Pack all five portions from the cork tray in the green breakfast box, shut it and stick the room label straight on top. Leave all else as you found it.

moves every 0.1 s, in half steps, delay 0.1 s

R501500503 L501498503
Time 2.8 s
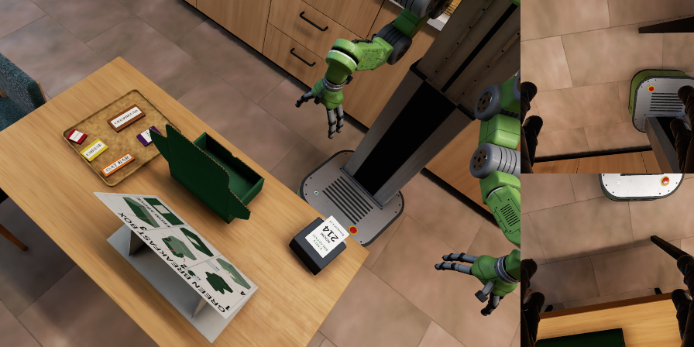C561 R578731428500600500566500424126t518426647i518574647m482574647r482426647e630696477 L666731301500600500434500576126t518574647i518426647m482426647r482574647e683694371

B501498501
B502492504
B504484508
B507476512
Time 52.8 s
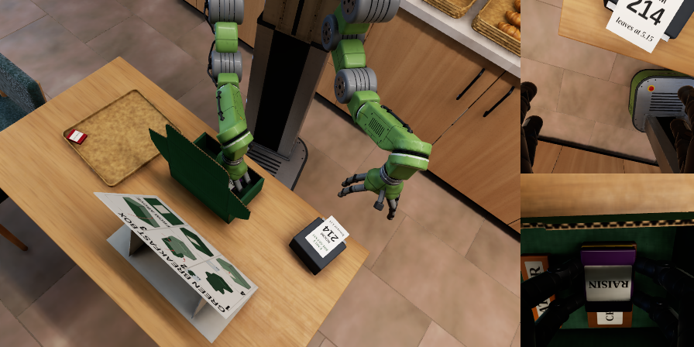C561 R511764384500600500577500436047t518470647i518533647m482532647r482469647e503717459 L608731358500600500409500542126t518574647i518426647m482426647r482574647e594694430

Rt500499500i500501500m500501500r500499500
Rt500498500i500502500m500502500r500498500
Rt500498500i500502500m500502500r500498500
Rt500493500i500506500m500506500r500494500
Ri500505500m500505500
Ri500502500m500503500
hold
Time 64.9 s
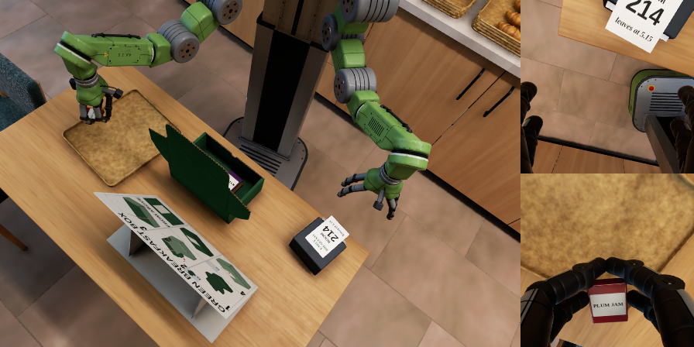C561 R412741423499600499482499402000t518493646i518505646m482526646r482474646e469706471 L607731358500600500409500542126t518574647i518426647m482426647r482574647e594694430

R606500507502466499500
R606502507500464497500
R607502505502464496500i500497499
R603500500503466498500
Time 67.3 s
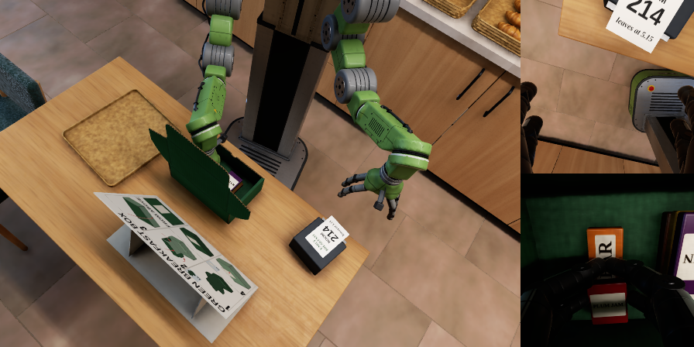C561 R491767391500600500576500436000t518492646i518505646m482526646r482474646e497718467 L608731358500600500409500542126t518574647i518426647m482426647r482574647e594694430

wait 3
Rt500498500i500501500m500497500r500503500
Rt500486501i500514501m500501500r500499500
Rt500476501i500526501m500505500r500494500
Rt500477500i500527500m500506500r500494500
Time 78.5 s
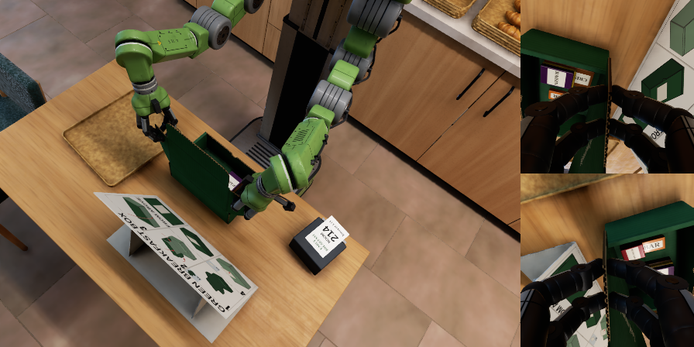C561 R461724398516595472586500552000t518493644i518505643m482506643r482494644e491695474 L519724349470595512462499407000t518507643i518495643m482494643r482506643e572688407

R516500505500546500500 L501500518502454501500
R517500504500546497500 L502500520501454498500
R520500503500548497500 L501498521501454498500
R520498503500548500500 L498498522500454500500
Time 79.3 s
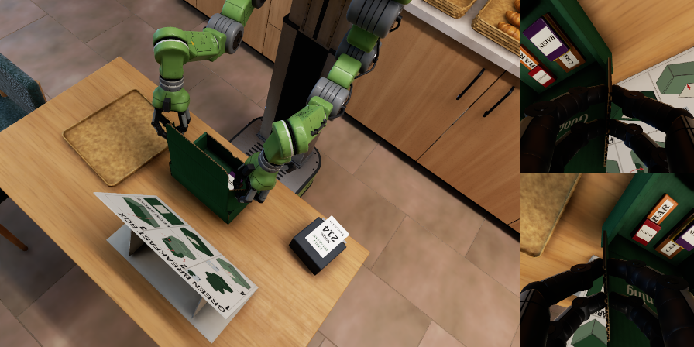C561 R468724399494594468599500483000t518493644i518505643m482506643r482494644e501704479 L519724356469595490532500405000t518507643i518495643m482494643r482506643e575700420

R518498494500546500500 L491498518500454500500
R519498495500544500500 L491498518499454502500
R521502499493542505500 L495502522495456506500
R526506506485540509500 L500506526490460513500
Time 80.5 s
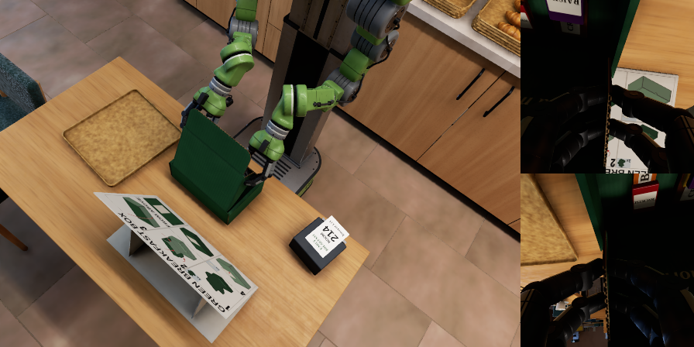C561 R481731404453574452568495427000t518493644i518505643m482506643r482494644e517721504 L522731369460575447583505444000t518507643i518495643m482494643r482506643e598720453

R515532520474498523500 L517530521473502522500
R513534518473498524500 L515532517473502524500
R512536517473498524500 L514534514471500523500
R510538516474498523500 L513536513473500522500
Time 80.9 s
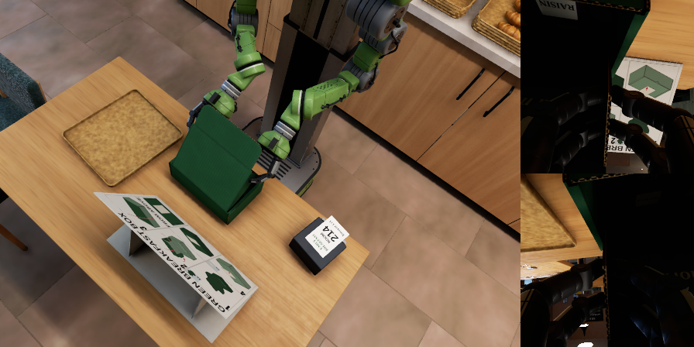C561 R484737408441552438569493428000t518493644i518505643m482506643r482494644e516725521 L525737373447552433581507442000t518507643i518495643m482494643r482506643e613719467

R508540512474500523500 L513536510473500522500
R508538509475500521500 L510534510474500520500
R505526507484498513500 L504520508483502515500
hold
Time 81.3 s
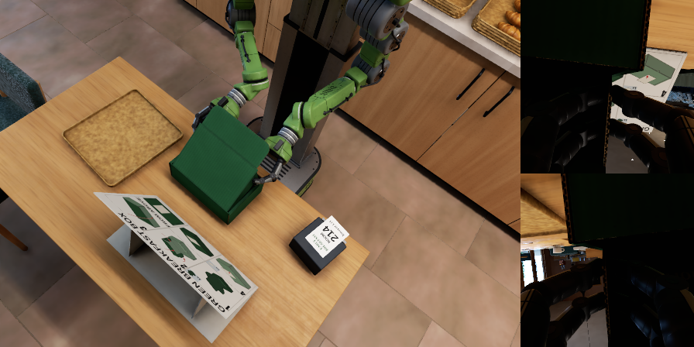C561 R486744411435529430571491430000t518493644i518505643m482506643r482494644e514725530 L528744376441530425580508440000t518507643i518495643m482494643r482506643e622717474

L498500499
hold
hold
R499500502503498505500 L501498498498504496500
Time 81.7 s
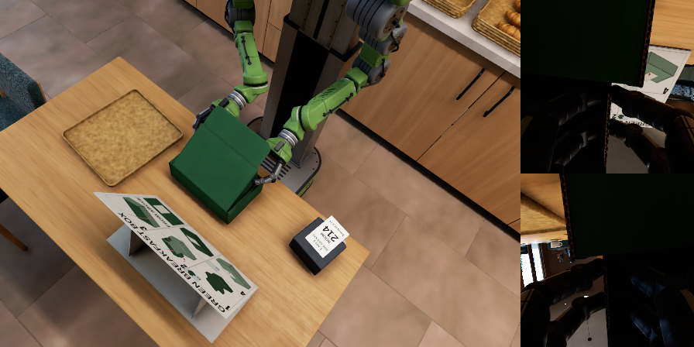C561 R487745411435527429572491431000t518493644i518505643m482506643r482494644e513725531 L528745376440526425579509440000t518507643i518495643m482494643r482506643e622717474

R498498503507494508500 L504496498495506491500
R498498503509492507500t500526483i500462470m500462469r500538469e501496506 L506500502493508489500e491476511
R498498506509492507500t500525484i500464472m500463471r500537471e502500504 L504498501493508492500t500477485i500534475m500537471r500464471e487456507
R499498504505494507500t500513494i500480489m500480489r500520489e501502506 L504494498495506493500t500488494i500518490m500520489r500480489e488458503
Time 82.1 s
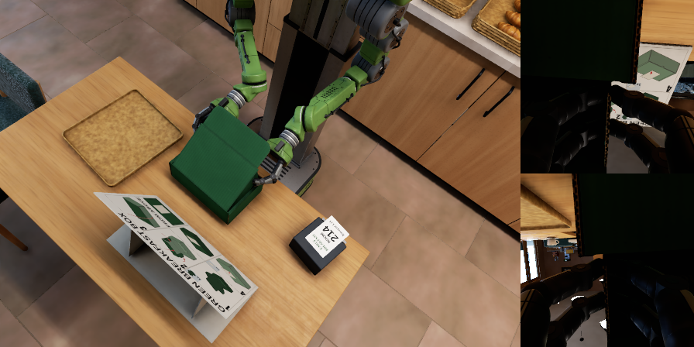C561 R486745411436527428574497433000t518493644i518505643m482506643r482494644e514725533 L528745376438527426577503436000t518507643i518495643m482494643r482506643e621715476

Rt500499500i500499500m500500501r500501500e501494506 Lt500501500i500501500m500500501r500499500e494482501
R500500500i500501500m500501500r500499500 Li500499500m500499500r500501500
Rt500499500i500501500m500501500 Lt500501500i500499500m500499500
Rt500499499i500501499m500501499r500499499 Lt500501499i500499499m500499499r500501499
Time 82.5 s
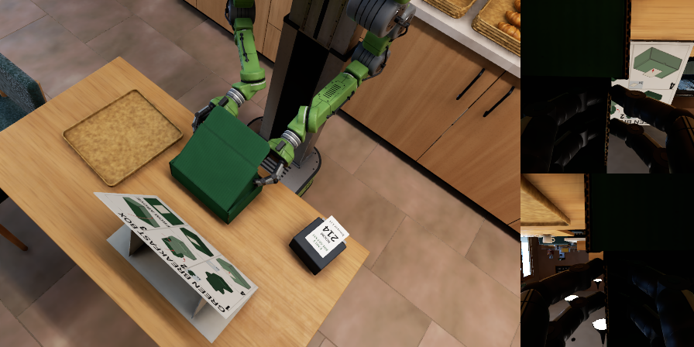C561 R486744412438527427576500435000t518492644i518507644m482507645r482492645e514725534 L529744376437528427576499434000t518509644i518493644m482493644r482508644e619710476

Rt500497500i500502500m500502500r500498500 Lt500503500i500498500m500498500r500502500
Rt500490501i500511501m500510501r500490501 Lt500509501i500490501m500490501r500509501
Rt500490502i500513502m500512502r500489502 Lt500510503i500488503m500490502r500511502
Rt500493502i500510502 Lt500507502m500491502r500509502
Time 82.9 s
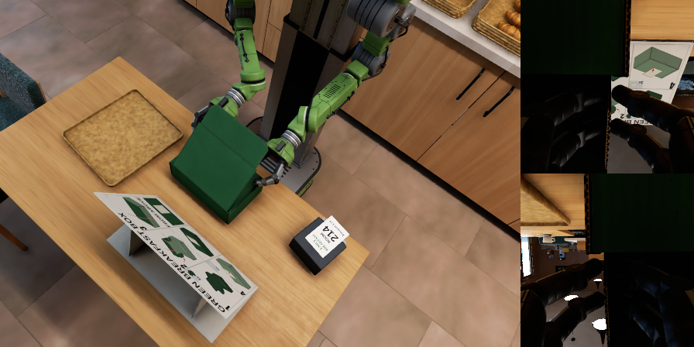C561 R486745412437527427576501435007t518487644i518510644m482511644r482488645e514725534 L529744376437528427576499434007t518513644i518490644m482489644r482511644e619710476

Rt500497501
R512494514 L513496513t500501501m500497501r500502501
R528490535 L533490536497500500500m500499501
R528484551507500501500t500504500i500496500m500496500r500504500e483492518 L538482551491502495500t500496500i500504500m500504500r500496500e548480539
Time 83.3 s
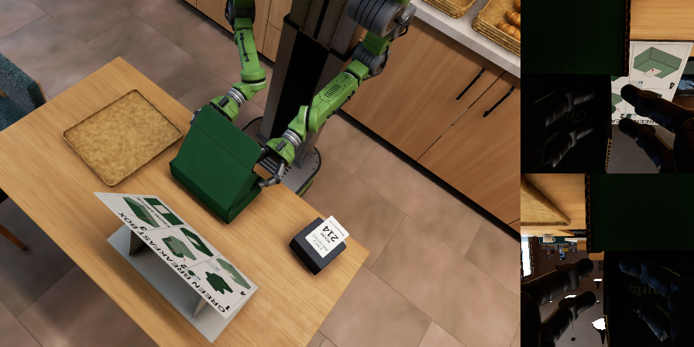C561 R487744413438527427576501435024t518480646i518520646m482520646r482480646e513724535 L530744377437528427576499434023t518520646i518480646m482480646r482520646e620709477

R513480554516504500500e477482525 L530474555484506488500t500495500m500505500e564492526
R482478555531510497500i500496500 L518464555476510476500t500495500m500505500r500495500e579494491
R452476551549518493500t500504500i500496500m500496500r500504500e505494507 L504456549466512465500t500496500i500504500m500505500r500496500e591490450
R439478541560518489500i500496500r500504500e541498461 L496450543460512460500t500495500i500504500m500505500r500496500e592490404
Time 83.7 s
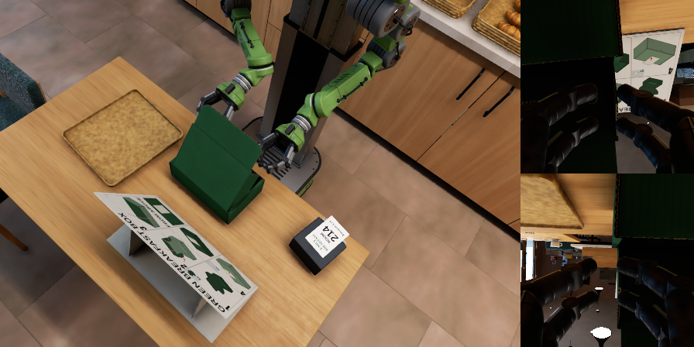C561 R489740425436537433574508433017t518484646i518517646m482517646r482483646e509721541 L536739389436526427571484432016t518516646i518484646m482484647r482516646e634706482

R434478524564516487500t500504500i500496500m500496500 L488440541458512459500t500495500m500505500r500496500e575492365
R434484499561500485500t500504500i500496500m500496500r500504500 L479434539457510461500t500495500i500504500m500505500r500496500
R436488472553476481500t500504500i500496500r500504500 L470432538456510465500t500495500i500504500m500505500r500496500
R433490452547458479500t500499500i500499500m500499500r500501500 L463430537457508468500t500495500m500505500r500495500
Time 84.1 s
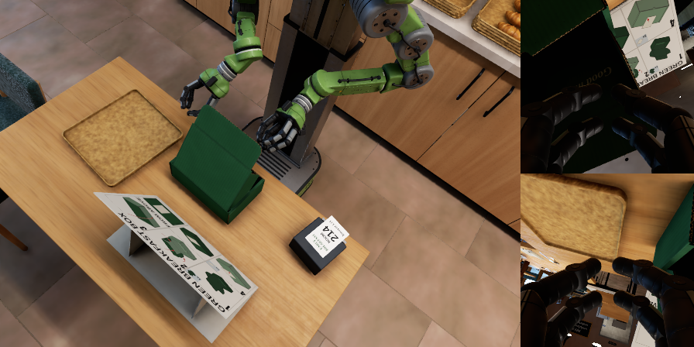C561 R476737431436567461571532437008t518488646i518512646m482513646r482487646e518721528 L534726399437523426554444437006t518510647i518488646m482490647r482512646e650704455

R433490439546452478500t500508497i500487495m500488495r500512495 L459428539457508468500t500496500i500504500m500505500r500495500
R436492433544452477500t500501500i500499500m500499500r500501500 L454430538458508466500i500504500r500495500
R440494431543452478500t500505498i500492497m500493497r500508497 L453432534458508466500r500496500
R445500428542450480500t500507497i500490496m500490496r500510496 L448440527461506469500i500505500
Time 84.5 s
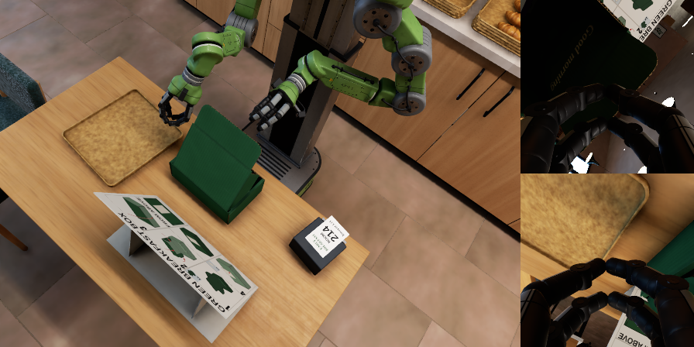C561 R462736418461588471592533477000t518492645i518506645m482507644r482493644e512718499 L526711406436515425532416456000t518505647i518491647m482494647r482508647e641709436

R453508427538450482500t500501500i500498500m500499500r500501500 L447450519469504475500t500491496i500512495m500514494r500487494
R462516426528444487500t500502499i500497499m500497499r500503499 L442458512475504477500t500486493i500518491m500521489r500481490
R470528425515436494500t500501500i500499500m500499500r500501500 L435464507476504478500t500493497i500507496m500510495r500492496
R479538424504432498500t500498501i500504501m500502502r500497502 L432466505476504478500t500497498i500503498m500505497r500495497
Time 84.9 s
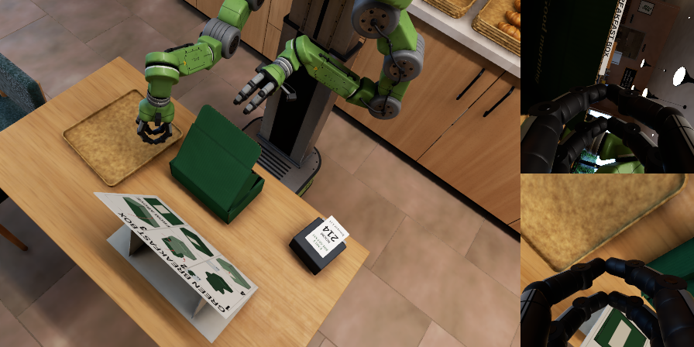C561 R452739402483598487595520522000t518492645i518506645m482507645r482494645e497704474 L514700410436509424512403478000t518504647i518493647m482495647r482506647e625716438

R486546422500430500500 L433466503476504478500
R497550426497438500500m500502501 L449474503482504483500
R511552438496452499500 L478488503r500495498
R525550453494470498500 L498498503498502499500
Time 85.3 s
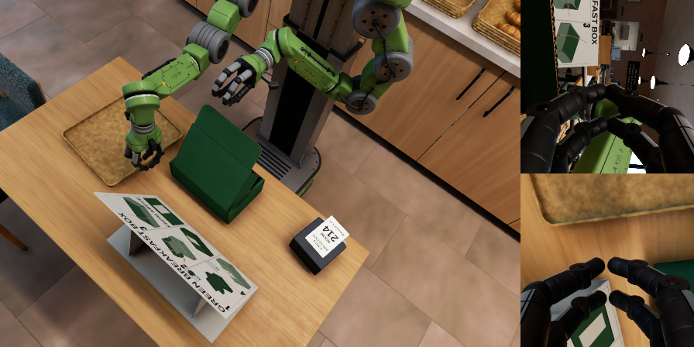C561 R448748385492598484574516566002t518490646i518509646m482509647r482491647e490698462 L500693411436507424496400494000t518505646i518492646m482495647r482507646e610719444

R537548466494486498500 Li500504498
R544546474493496497500 L503498502t500497499m500505498
R546548478493498497500 L502498501500500500500r500496498
R538538484494500498500
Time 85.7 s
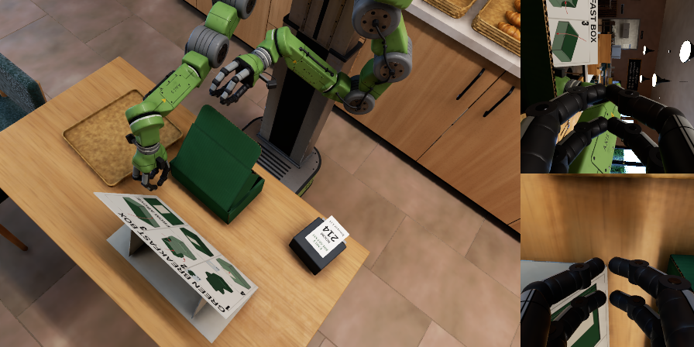C561 R455758376498598481564516575003t518490646i518509646m482510646r482491647e490698458 L500693411435507424496400495000t518505646i518492646m482495647r482507647e609719444

R521520493496500499500 L500500503
hold
hold
Lm500504498
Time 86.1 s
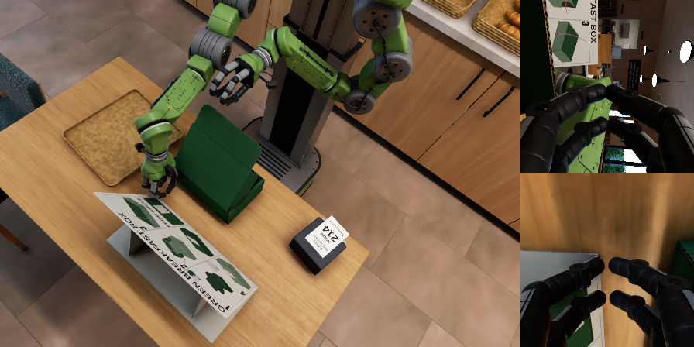C561 R460763373499598478564517575003t518490646i518509646m482510646r482491647e492700458 L500693411435507424496400495000t518505646i518492646m482495647r482507646e609719444

hold
Li500503499
L500500503t500498499
Lr500496498
L500500503
Lt500498498
Lm500504498
L502502501
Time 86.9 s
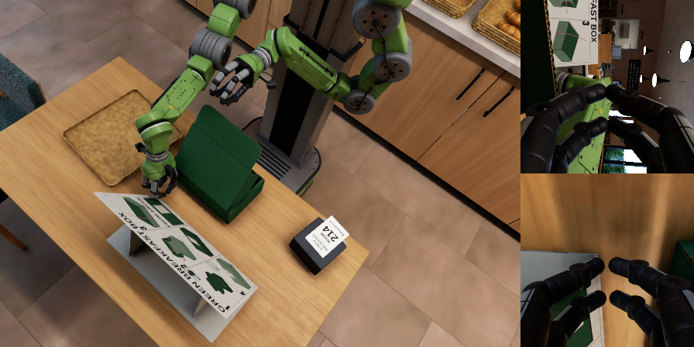C561 R460763373499597478564518575003t518490646i518509646m482510646r482491647e492700458 L500693411435507424496400495000t518505646i518492646m482494646r482507646e609719444

R506498505500498500500 L495512496500498500500
R511498509 L491524493
R511500509500498500500 L489524491499498502500t500497499
R508500509 L491522493i500504498r500497498
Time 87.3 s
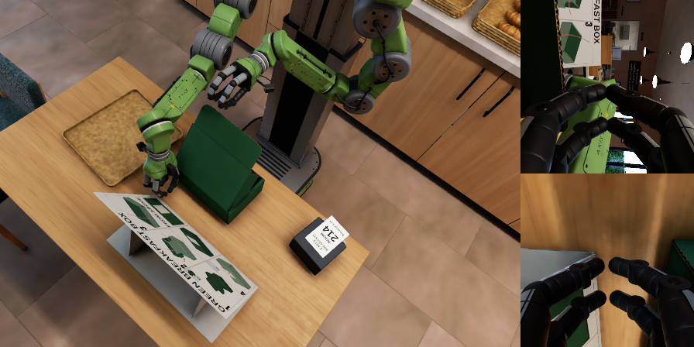C561 R461763374499597478563518575003t518490646i518509646m482510646r482491647e493701459 L498697409436507424496400495000t518505646i518492646m482494646r482507646e609720444

R505498507 L492514494
L497512495
L498512499
L502518501t500497499i500502499m500503498
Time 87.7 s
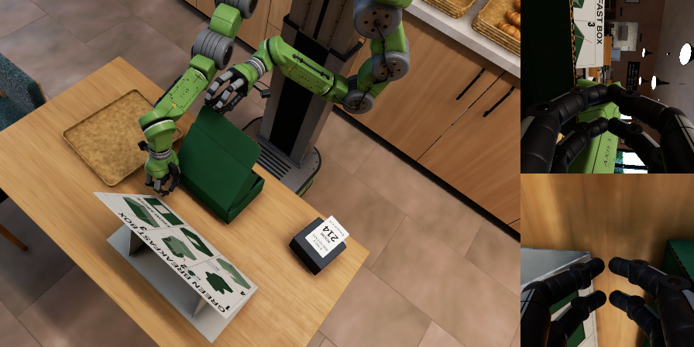C561 R462763375499597478563518576003t518490646i518509646m482509646r482491647e494701460 L497699408436506423497400495000t518506646i518494645m482495646r482508646e609721445

L507526508496500502500
R502500501m500502501 L512536514491500505500i500499500
Rm500503501 L513544516487500510500t500496498
L512550514484500513500t500496498i500498500
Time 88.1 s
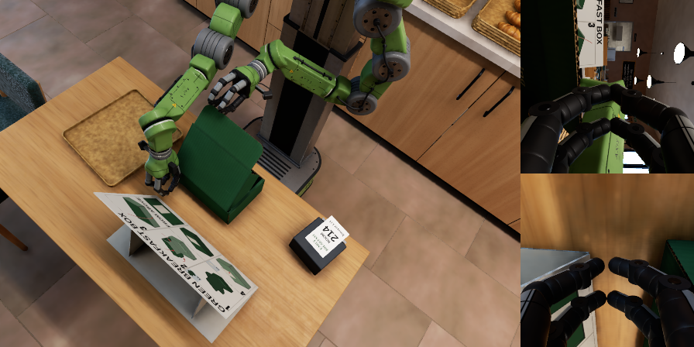C561 R462763375499597478563518576003t518490646i518509646m482507646r482491647e494701459 L498703410436502423499400499000t518507647i518496645m482497645r482509646e611721444

Ri500501501m500505501 L508554512484500513500m500499500r500495498
L507552508486500512500t500496498i500497500
Rm500506502 L507548508486502512500
L505544507486502512500
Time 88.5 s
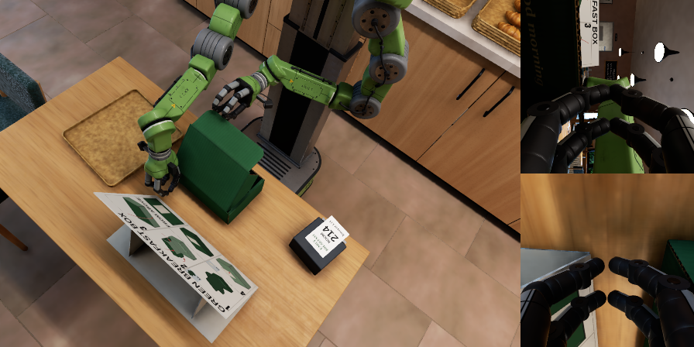C561 R461763375500598478563517576003t518490646i518510647m482508646r482491647e493701459 L501713413437487424509401510000t518507646i518495645m482496645r482509646e615722442

Rm500505501 L502542504486500512500
L499542502488500511500
L497540498i500499500
L493536492500500500500
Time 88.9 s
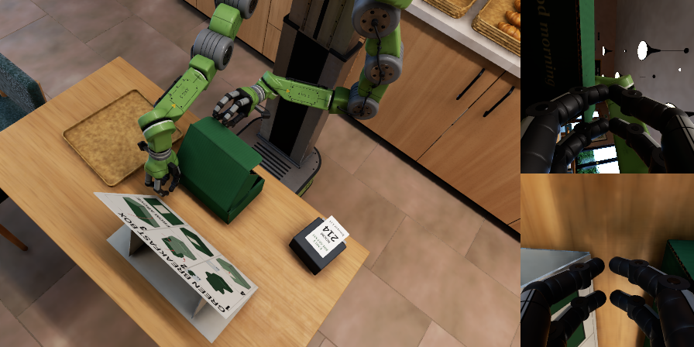C561 R461763375500598478563517576003t518490646i518510647m482510647r482491647e493701459 L501722414438475426516403519000t518507646i518494645m482495645r482509646e614723442

L492532488t500498499
L490530487501500498500
Rm500502500 L487528484502500497500
L487524484
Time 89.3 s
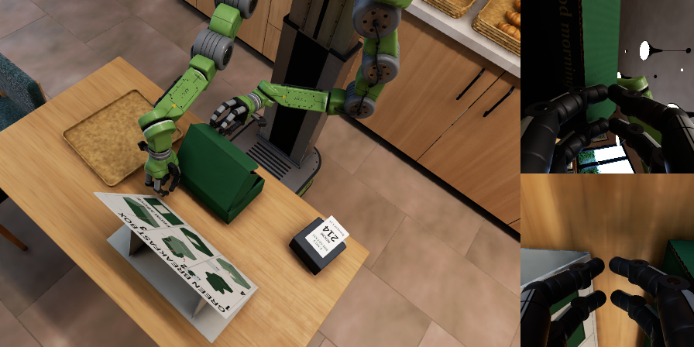C561 R462763375500598478563517576003t518490646i518510647m482511647r482491647e494701459 L499729411438476425515403519000t518507646i518494645m482495645r482509646e612724444

L492514491
Rm500502500
Lm500502499
hold
R505494504
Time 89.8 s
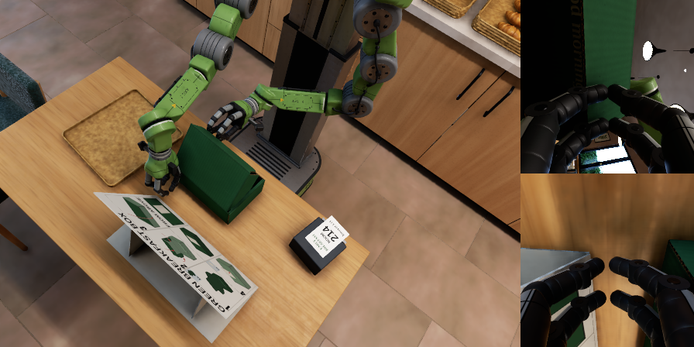C561 R462763375500598478563517576003t518490646i518510647m482510646r482491647e494701459 L498732409438477425514403518000t518507646i518493645m482495645r482509646e610725445

R508472509500500500500m500502501
R514448514503500500500 Lt500498499
R522438520m500501501
R526438526504500501500m500499500
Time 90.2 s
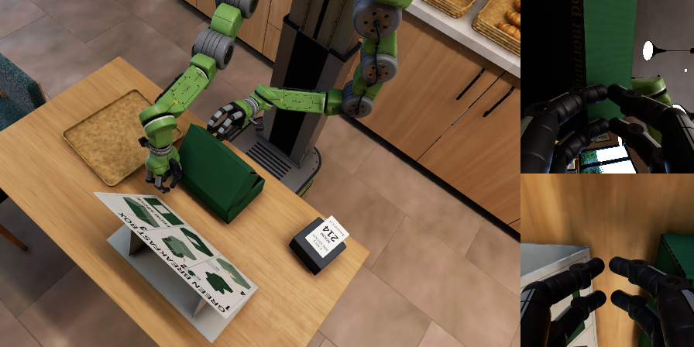C561 R463759376500598478563517576003t518490646i518510647m482511647r482491647e495701461 L498732409438477425514403518000t518507646i518493645m482495645r482509646e610725445

R528438530507500501500
R530438529508500499500m500498499
R530438529508500499500
R528438530508500499500
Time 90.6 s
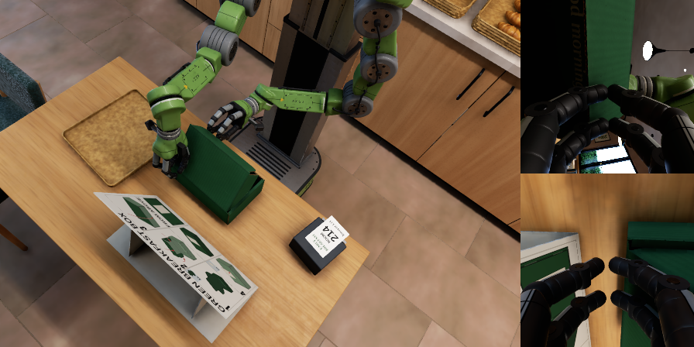C561 R468745382499598481563515576003t518490646i518510647m482511647r482491647e498700463 L498732409438477425514403518000t518506646i518493645m482495645r482508646e610725445

R528436530508502499500
R528442530511502499500
R526468526
R521496522508500499500 L502502501503500500500r500495498
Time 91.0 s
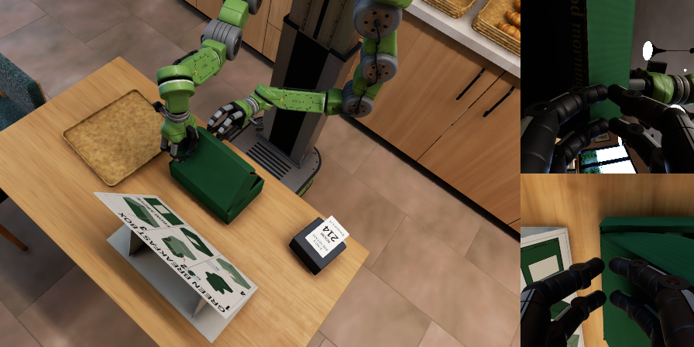C561 R475731389499599487564510576003t518490646i518510647m482510646r482491647e500696465 L498732409438477425514403518000t518506646i518493645m482495645r482508646e610725445

R519512521508500499500 L502508504507500495500
R519514521508500499500 L503516505510500490500t500498499i500501500r500496499
R519516521507500501500i500503500m500502501 L503520505513500490500m500503499r500496499
R521516519506500499500 L503520505513500490500t500492497i500510496m500511496r500488495
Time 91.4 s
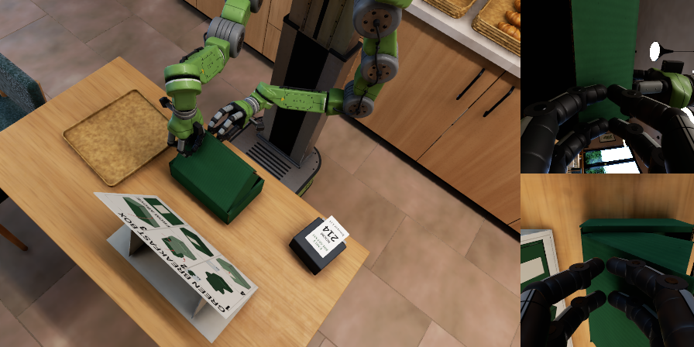C561 R479731393500600492564506577001t518490646i518507646m482508646r482491647e502695467 L498733409437482424512402514000t518506646i518492645m482495645r482508646e611725444

R519518518506500499500i500504501m500504502 L502520504513500490500t500497499i500502500m500504499r500495498
R516518515506500499500i500505502 L500520503513500490500t500498499i500501500m500502499r500496498
R514520514507500501500i500506502m500505502 L500522503513500490500
R514520514507500501500i500506502 L499520502513502490500r500496498
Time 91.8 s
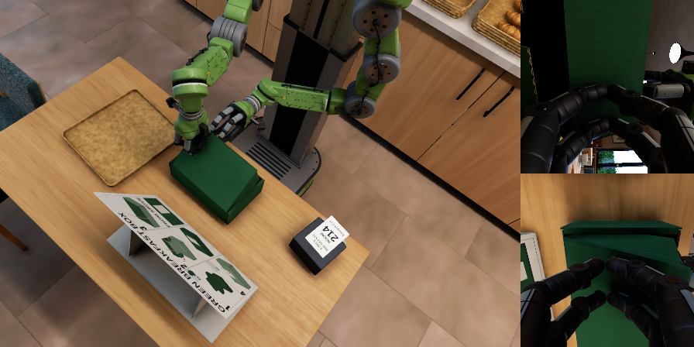C561 R483734396500600496564503577001t518490646i518507645m482507646r482491647e504697468 L499739410437494423504400505000t518506646i518493645m482496645r482508646e612724443

R513518513i500506502m500506502 L500510503508502493500i500501500
R511518512m500507502 L502502504r500497499
R510520513i500507503m500508503 L505496509
R510522513i500508503m500509503 L512494514t500492496i500510495m500511495r500489495
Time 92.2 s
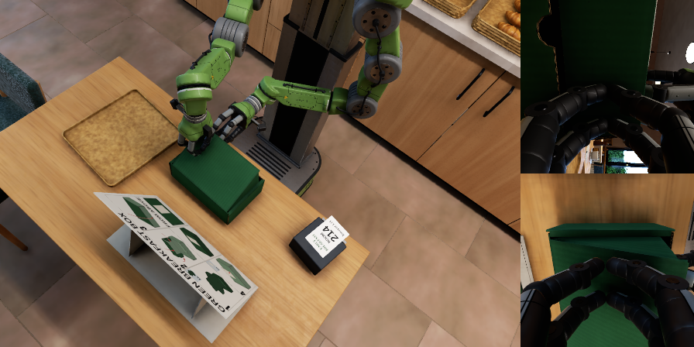C561 R485738399499600500564501577001t518490646i518507645m482506645r482491647e505698470 L500743411436503423498400497000t518506645i518492645m482494645r482507645e613724443

R508516509i500509503m500510503 L507496511t500501501i500500501m500499501r500501501
R505508507i500509503m500510503 L502498504t500501502i500500502m500499502r500500502
Ri500508503m500509503 Lt500500502m500499502
Lt500498500i500502501m500500501r500497500
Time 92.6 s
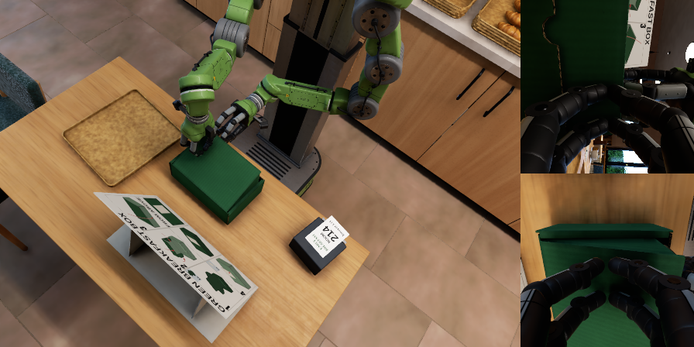C561 R486740400499600500564500577003t518490646i518509646m482509646r482491647e506700471 L501742413436503423498400497000t518507646i518492646m482494645r482508646e614723442

R502508504 L498498499t500497498i500504498m500503498r500495497
R503518505 L505498507t500499498i500503498m500501499r500497498
R505530509 L512496517t500501499i500500499m500499500r500500499
R505530509 L518498522t500508500i500492500m500491501r500508500
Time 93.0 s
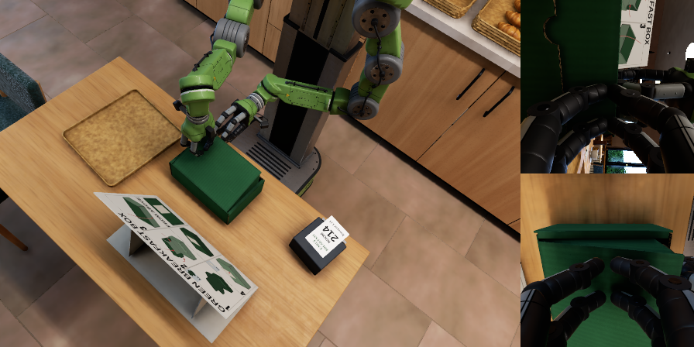C561 R486742400500600500564500577005t518490646i518512647m482512647r482491647e506701471 L502742414436503423498400497000t518506646i518493646m482494646r482507646e614723441

R507526511i500503501m500503502 L520498523t500504501i500496501m500495501r500504501
R507524508i500502500m500502501 L517496524t500508501i500492501m500491501r500508501
R503520505i500501500m500501501 L515496520t500510500i500489500m500489500r500510500
R502516504i500499500 L512498514i500490500
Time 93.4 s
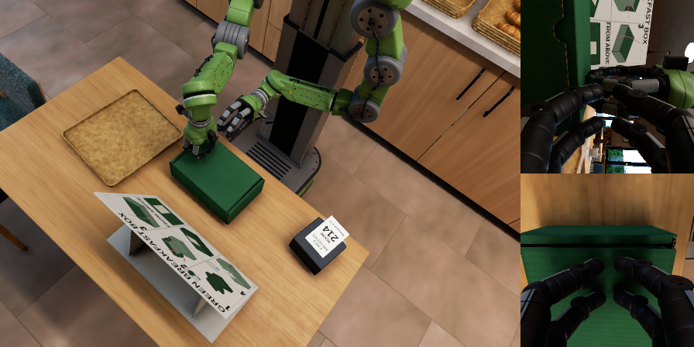C561 R488748401500600500564500577008t518490646i518514648m482513648r482491647e507704474 L506742418436503423498400497008t518512647i518488647m482488647r482513647e615722438

R500512503i500498500m500501501 L508500512
R500506503i500497499m500501500 L504498508r500503500
Ri500496499m500499500 Lt500501500
hold
